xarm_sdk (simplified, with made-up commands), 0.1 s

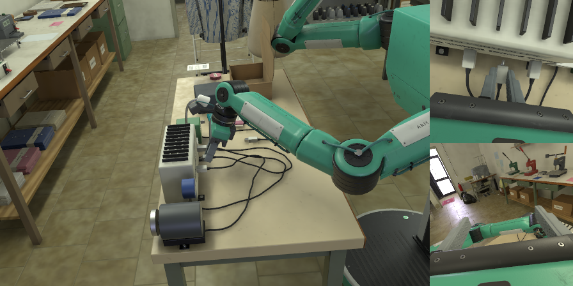R 441 -79 467, 58 81 -7, 81 -59 -6, 110. L 761 32 57, 39 -3 -92, -8 -100 0, 17. Camera 794 975 683, -5 -85 -53, -99 11 -8
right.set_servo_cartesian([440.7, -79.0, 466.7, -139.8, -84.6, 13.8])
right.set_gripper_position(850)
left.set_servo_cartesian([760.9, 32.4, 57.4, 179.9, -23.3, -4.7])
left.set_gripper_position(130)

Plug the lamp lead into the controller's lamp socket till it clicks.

right.set_servo_cartesian([440.5, -79.1, 466.7, -140.4, -84.7, 14.5])
left.set_servo_cartesian([770.5, 32.2, 57.3, 180.0, -23.5, -4.7])
left.set_gripper_position(3)
